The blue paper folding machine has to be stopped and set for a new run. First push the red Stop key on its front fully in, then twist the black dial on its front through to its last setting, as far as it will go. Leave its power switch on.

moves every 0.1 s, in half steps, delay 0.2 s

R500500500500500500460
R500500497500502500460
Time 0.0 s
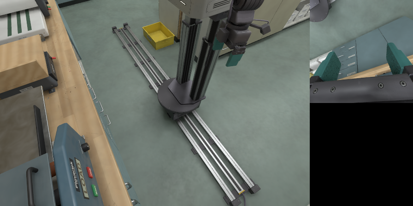C556 R560604371494599490524492403094e558556400

R497500494499506499460
R496500487494512497500
R493498482491520497460
R491498475490526496460
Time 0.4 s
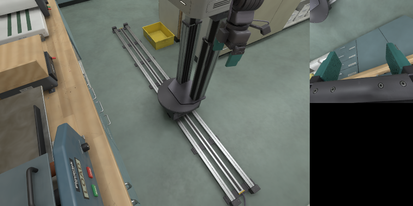C556 R559604370494599489520491403087e557556400

R488498469487530493460
R485496466487532493460
R484496468487534493460
R484496468486534495460
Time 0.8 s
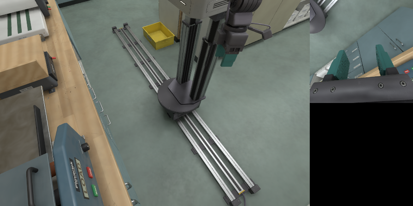C556 R557604364495598482501482402051e556556398

R481494468486532495462
R480494466487532493500
R478494468487532493500
R480494469486534495500
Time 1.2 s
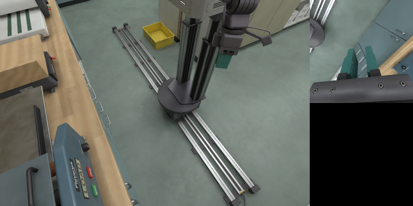C556 R553602356494596473472473408011e552556394

R478494471486534495500
R476494471486534495500
R474494469487532493500
R473494471487532493500
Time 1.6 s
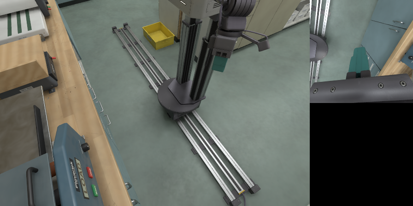C556 R549601351491594467452467419000e550555392

R473494471486532495500
R471492472486534495500
R470492473486534495500
R470492473486532495500
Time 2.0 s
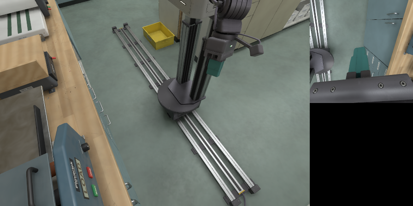C556 R543600344487591460432463437000e547556389

R469492475486532495500
R469492475487532493500
R466490475487534493500
R464492476487534493500
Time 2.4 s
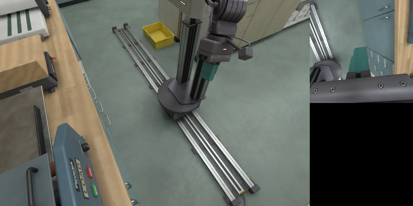C556 R536598339481587455418461459000e545556386

R464492479486534495500
R464492479486532495500
R463492481486532495500
R463492481486534495500
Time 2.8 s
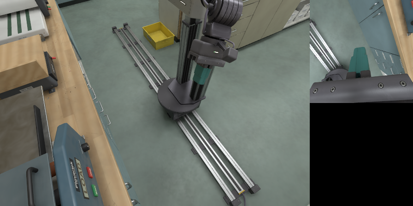C556 R529596334474584453408463485000e541556382

R464494482487534493500
R463494483487532493500
R460494484486532495500
R460492484487534496500
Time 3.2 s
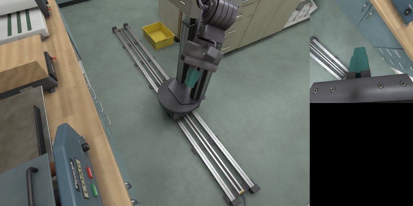C556 R521595330466581452406468511000e538556379

R460492484487534496500
R462494485487532493500
R459496485487532493500
R457496486486532495500
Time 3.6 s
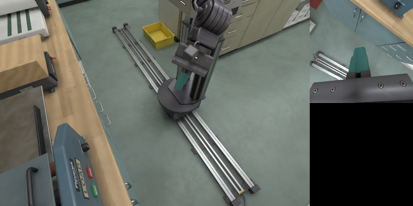C556 R512594326458578454411474537000e534555374

R457496486486534495500
R456494485487534493500
R455494484489534494500
R453496482489532494500
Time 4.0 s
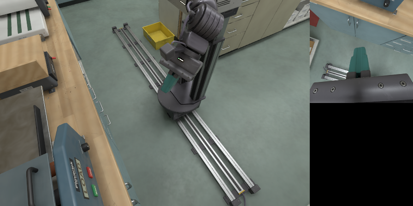C556 R503593323451576457422483560000e530556370

R450498479486532495500
R440498472486534495500
R432498464487532493500
R423498450490524496500
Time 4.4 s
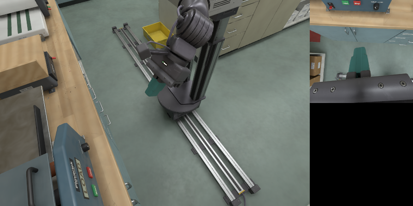C556 R492592319445575463439493579000e523555363

R419500437494514497500
R417500430497508500500
R420500427
R428500436
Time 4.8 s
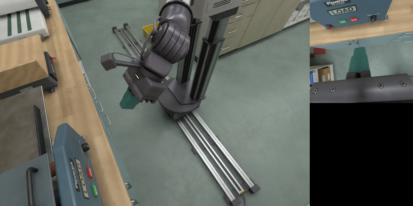C556 R476592308442575468452500588000e511555350

R440500447
R459498462
R474498475
R487500487
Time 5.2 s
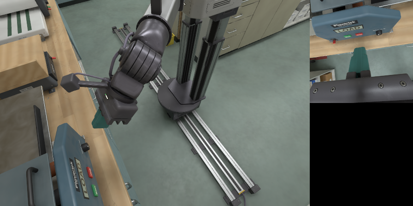C556 R461592295441574468453500588000e498556336

hold
hold
hold
R500502500
R500510500e499510501
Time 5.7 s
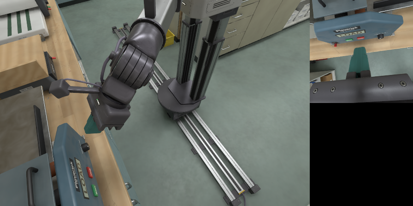C556 R459592292441574468452500588000e494556332

R500520500e499520501
R500530500e500530500
R500538500e500538500
R500546500e497542500
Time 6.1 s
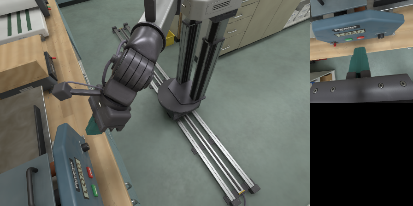C556 R459595292441574468452500588000e494558332

R500554500e496544499
R500558500e494544497
R500558500e496546499
R500554500e499544499
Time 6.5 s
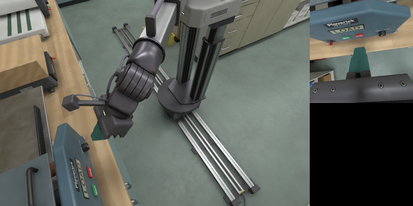C556 R459604293442575468452500588000e494567332

R500554500e500544500
R500554500e500544500
R500554500e500544500
R500552500e500544500
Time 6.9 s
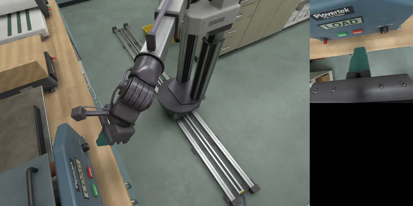C556 R459615293442576469452500588000e494577332

R500552500e500544500
R501552499e500544500
R501554499e500544500
R500556500e499544499
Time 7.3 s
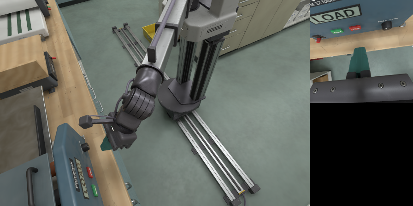C556 R459625293442575469452500588000e494587332

R500554500e499544501
R500554500e499544501
R500554500e500544500
R500552500e499544501
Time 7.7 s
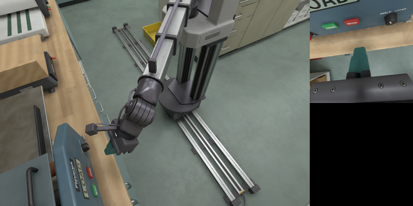C556 R459635292442575469452500588000e494597332

R500552500e500544500
R501552501e500544500
R500552500e500544500
R500546500e501544501
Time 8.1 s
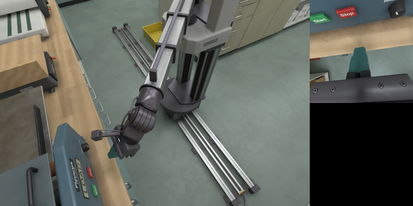C556 R459645292442575469452500588000e494607332

R500538500e503542503
R500526500e503528503
R500514500e500514500
hold
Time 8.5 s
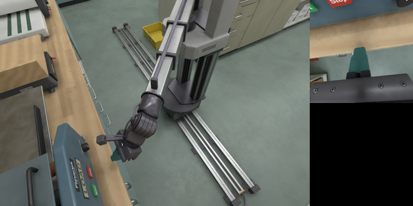C556 R459653292441574468452500588000e494616332

hold
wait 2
R497494494499500504500
R491488486494500509500
R480478472490500516500
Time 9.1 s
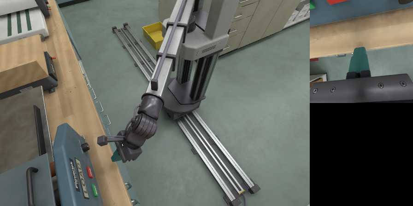C556 R459654292441574468452500588000e494618332

R468468461489502523500
R461470457489502520500
R458476460492502514500
R466484472496500510500
